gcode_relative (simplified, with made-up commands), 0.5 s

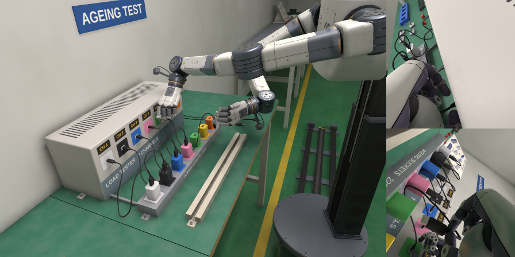R 530 124 147, 98 -17 -11, 17 99 0, 0, tips 17 38 107, 19 51 109, 7 45 63, -10 43 56, -22 42 51. L 717 105 131, 10 0 -100, -27 -96 -3, 13, tips 18 -28 108, 18 -66 107, 7 -45 71, -10 -40 65, -21 -39 59. Base. Camera 458 1022 608, 14 -86 -49, -99 -12 -7

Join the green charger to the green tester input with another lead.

T1 G91 G1 X50.2 Y7.5 Z2.8 A0.0 B-1.4 C-5.5 S0.0
T2 G91 G1 X-25.0 Y49.6 Z48.1 A-0.5 B-0.4 C2.5 S10.0
T2 M100 (thumb) -0.2 -2.0 -1.4
T2 M100 (index) 0.0 1.8 0.4
T2 M100 (middle) 0.2 0.8 3.9
T2 M100 (ring) 0.1 0.0 1.0
M100 (base) -0.1 0.0 0.0
